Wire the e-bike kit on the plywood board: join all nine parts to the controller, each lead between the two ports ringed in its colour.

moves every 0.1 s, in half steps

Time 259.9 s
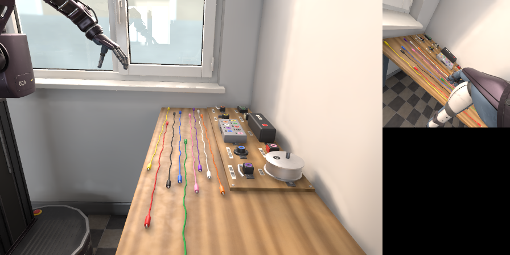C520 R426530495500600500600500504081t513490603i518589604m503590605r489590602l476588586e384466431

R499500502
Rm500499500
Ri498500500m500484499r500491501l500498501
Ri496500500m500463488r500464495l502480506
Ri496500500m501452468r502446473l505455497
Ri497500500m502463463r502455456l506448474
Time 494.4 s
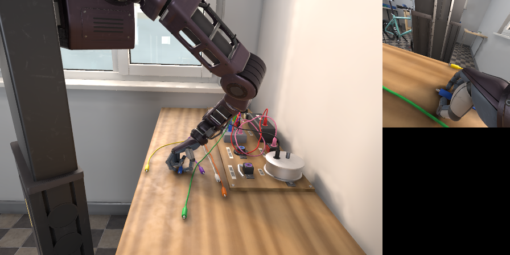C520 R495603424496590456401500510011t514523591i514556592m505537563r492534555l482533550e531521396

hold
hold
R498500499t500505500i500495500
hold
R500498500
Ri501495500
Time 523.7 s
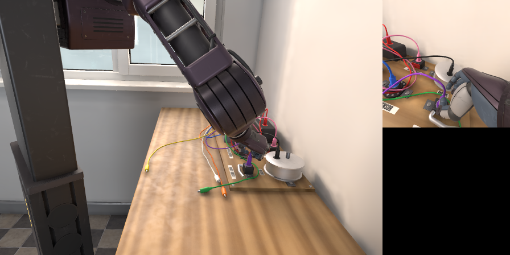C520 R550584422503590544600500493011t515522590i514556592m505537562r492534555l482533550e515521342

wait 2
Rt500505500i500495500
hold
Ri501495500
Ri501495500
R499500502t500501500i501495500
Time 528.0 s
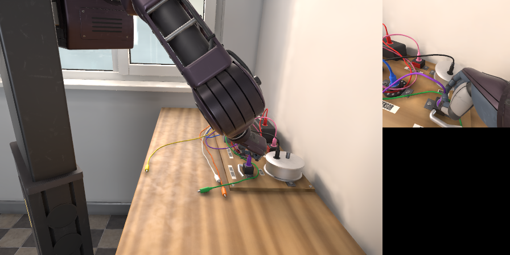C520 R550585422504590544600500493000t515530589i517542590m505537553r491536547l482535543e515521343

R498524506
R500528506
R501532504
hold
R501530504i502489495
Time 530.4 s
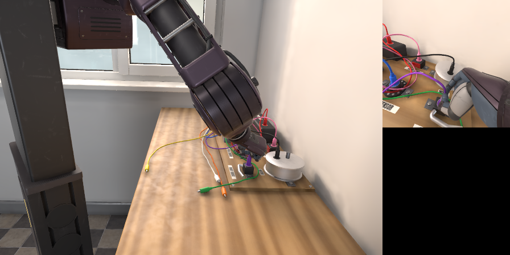C520 R550585423504589545600499493000t516529587i517541589m505537553r491536547l482535543e515522343

R501536504
R501534504
Rt500513498
R498532506
R496532505
R497532503
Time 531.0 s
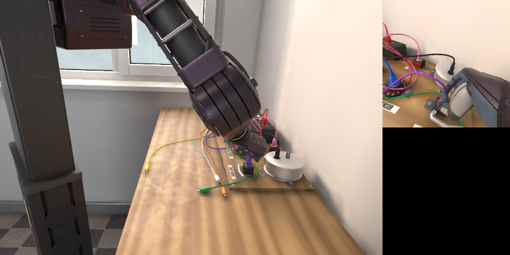C520 R550586423504589545600499493000t516529586i517541588m505537553r491536547l482535543e515522343

hold
R499530504
R499520504
R499508502
R499506502
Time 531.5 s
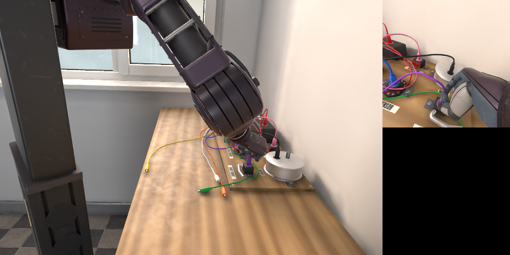C520 R550585422503590544600500493000t515529588i516541590m505537553r491536547l482535543e515521343

hold
R497510503
hold
Rt501513495
hold
R499508504t501511496i502491494m500500501l500500501
R499502504t500504499i500500499m500499503r500500502l501498502
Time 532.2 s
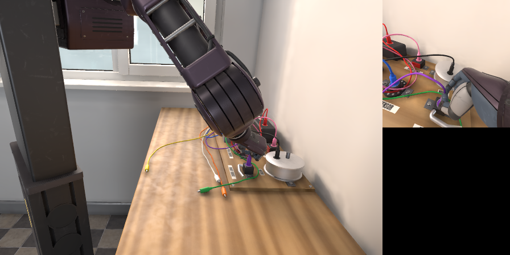C520 R550585422503590544600500493000t515530589i516541590m505537553r491536547l482535543e515521343

R499500504t499496501i498511501m500499505r500497505l501498504
Rt499493501i498514501m500499508r500498507l501498506
R500502500t499491501i498515501
R498506493t500493501i499507500r500500504
R497506482t500498501i500502500m500501502
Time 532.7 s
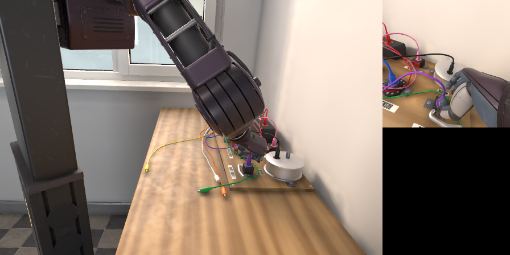C520 R549586422503590544600500493012t514522590i514557591m505536561r491534555l482533549e515521342

R496502472l500500501
R497498470t500501500
R496496478i500499500
R498498487e507484490
R499498496e508490496
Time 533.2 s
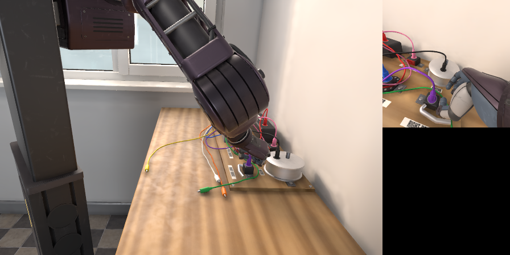C520 R549585416503590544600500493011t514522590i515556591m505537562r492534555l482533550e515518338

R501498498
hold
hold
hold
R500496506
R500492513
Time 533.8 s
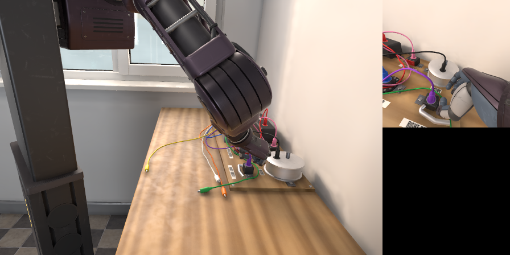C520 R549585416503590544600500493011t514523590i515556591m505537562r492534555l482533550e515517338

R500492525
R501498532
R501502530
R501502523
R500502515
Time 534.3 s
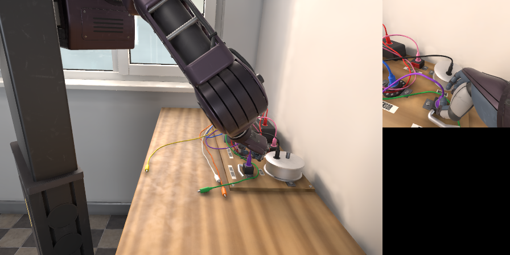C520 R550584422503590544600500493011t514523590i515556591m505537562r492534555l482533550e516520342

hold
R499500502
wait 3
Rt500504500i500495500
hold
Rt500504500
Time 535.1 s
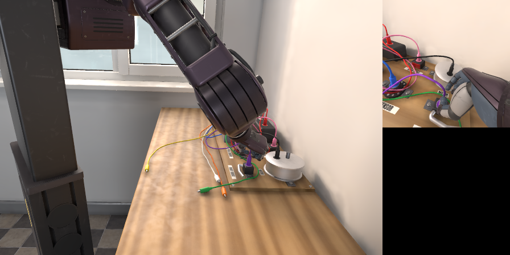C520 R550584422503590544600500493007t514525590i515553591m505537562r492534555l482533550e516521342

Rt500503500i500495500
Ri500495500
Rt500502500i501495500
Rt500497500i501495500
Ri501495500
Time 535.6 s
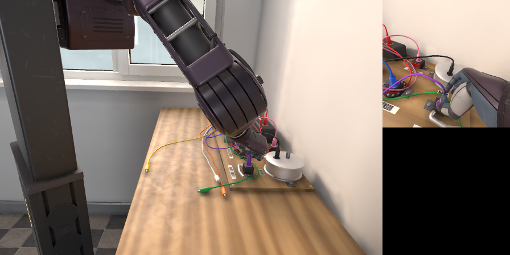C520 R550584422503590544600500493001t515528591i516547592m505537562r492534555l482533550e516521342

Ri500495500
Ri500495499
Ri500497499
Rt501504499i501497498m500500499r500500499
Rt500505500m500499500r500499500
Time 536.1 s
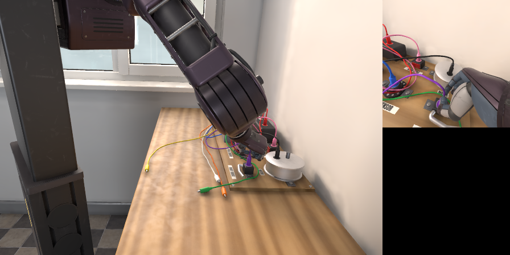C520 R550584422503590544600500493001t515525590i516541591m505537562r492534555l482533550e516521342

hold
Rt500505500i500498499m500500501
Rt500506500i500499500
hold
Rt500505498i501496497m500500499r500501500
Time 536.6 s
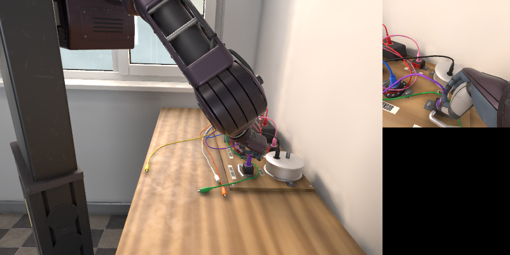C520 R550584422503590544600500493000t515529592i516542592m505537563r492533555l482533550e516521342

R499504502t501509495i502491494m500500497r500500498l500500498
R499508502t501513492i502487490l501500498
R499512502m500500497r500500497
R499518502m500500497l501500498
R499522504r500500498
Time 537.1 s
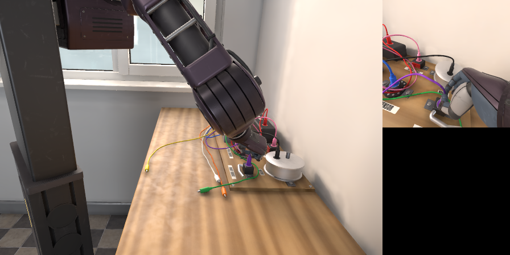C520 R550585422503590544600500493000t515530590i516541591m505537559r492533553l483533548e515521343

R499526504t501513494m500500497r500500498l500500498
R499526504r500500498l500500498
Ri502489493m500500497r500500498
R499520502i502489494r500500498l500501498
R499512502m500500498r500500498
